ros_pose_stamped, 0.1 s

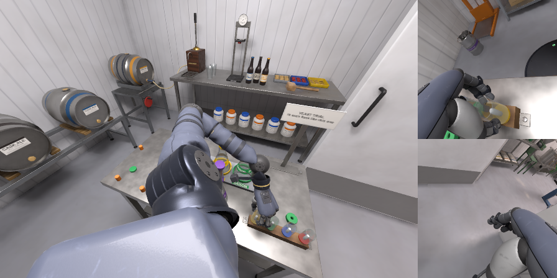R 516 -82 444, 0 0 -100, 100 0 0, 96, tips 15 -12 123, 21 106 124, 4 106 125, -13 107 122, -28 104 102. L 320 244 91, 0 0 -100, 4 100 0, 30, tips 15 -24 124, 24 -69 125, 6 -69 125, -10 -40 63, -21 -39 57. Head 75 41. Camera 73 82 693, 20 73 -66, 96 -27 0
right_pose: {position: {x: 0.5156, y: -0.0819, z: 0.4436}, orientation: {x: -0.707, y: -0.707, z: 0.000, w: 0.000}}
right_gripper: {position: 0.0960}
right_thumb: {thumb_x: 0.0149, thumb_y: -0.0120, thumb_z: 0.1231}
right_index: {index_x: 0.0211, index_y: 0.1056, index_z: 0.1242}
right_middle: {middle_x: 0.0039, middle_y: 0.1063, middle_z: 0.1253}
right_ring: {ring_x: -0.0125, ring_y: 0.1067, ring_z: 0.1216}
right_little: {little_x: -0.0281, little_y: 0.1044, little_z: 0.1022}
left_pose: {position: {x: 0.3196, y: 0.2440, z: 0.0910}, orientation: {x: 0.019, y: 1.000, z: 0.002, w: 0.001}}
left_gripper: {position: 0.0301}
left_thumb: {thumb_x: 0.0154, thumb_y: -0.0239, thumb_z: 0.1241}
left_index: {index_x: 0.0235, index_y: -0.0685, index_z: 0.1249}
left_middle: {middle_x: 0.0063, middle_y: -0.0695, middle_z: 0.1252}
left_ring: {ring_x: -0.0095, ring_y: -0.0400, ring_z: 0.0631}
left_little: {little_x: -0.0208, little_y: -0.0390, little_z: 0.0573}
head: {pan: 1.301, tilt: 0.715}

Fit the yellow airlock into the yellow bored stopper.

right_pose: {position: {x: 0.5155, y: -0.0819, z: 0.4438}, orientation: {x: -0.707, y: -0.707, z: 0.000, w: 0.000}}
left_pose: {position: {x: 0.3197, y: 0.2441, z: 0.0999}, orientation: {x: 0.018, y: 1.000, z: 0.002, w: 0.001}}
left_gripper: {position: 0.0153}
left_thumb: {thumb_x: 0.0160, thumb_y: -0.0344, thumb_z: 0.1217}
left_index: {index_x: 0.0235, index_y: -0.0626, index_z: 0.1242}
left_middle: {middle_x: 0.0062, middle_y: -0.0625, middle_z: 0.1232}
left_ring: {ring_x: -0.0095, ring_y: -0.0401, ring_z: 0.0609}
left_little: {little_x: -0.0202, little_y: -0.0400, little_z: 0.0551}
head: {pan: 1.299, tilt: 0.715}
